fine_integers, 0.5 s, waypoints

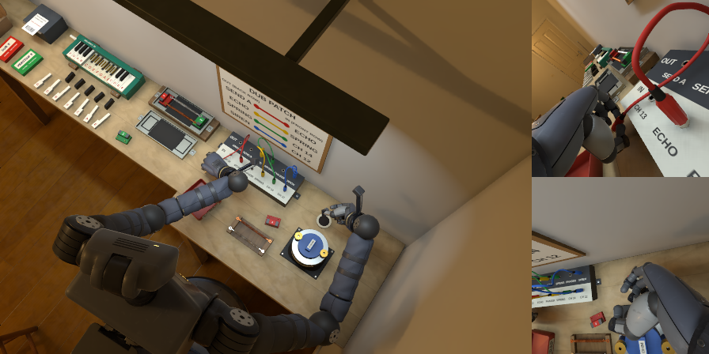R 563 -263 193, -18 78 -60, 71 -32 -63, 13, tips 17 27 106, 18 67 108, 6 43 74, -10 41 66, -21 39 60. L 558 188 19, 4 30 -95, -31 -90 -30, 0, tips 17 -35 105, 19 -56 108, 7 -43 67, -10 -40 60, -21 -40 54. Base. Camera 53 -301 1647, 32 17 -93, 51 -86 2
56332,-26306,19322,-20031,-9603,-2503,1254,1747,2740,10600,1752,6668,10775,577,4320,7372,-966,4059,6647,-2138,3913,5977,55751,18820,1907,-27974,4610,134,0,1741,-3525,10514,1906,-5638,10765,671,-4324,6716,-1002,-4019,5971,-2131,-3980,5409,0,0,0

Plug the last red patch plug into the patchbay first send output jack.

56332,-26304,19322,-20031,-9603,-2503,1310,1773,2676,10659,1750,6638,10772,573,4329,7391,-967,4058,6653,-2104,3914,5948,55939,18764,3592,-27970,4583,-40,56,1944,-4880,9808,2162,-4149,9834,671,-4325,6346,-1004,-4119,5760,-2141,-4080,5163,-1,0,3
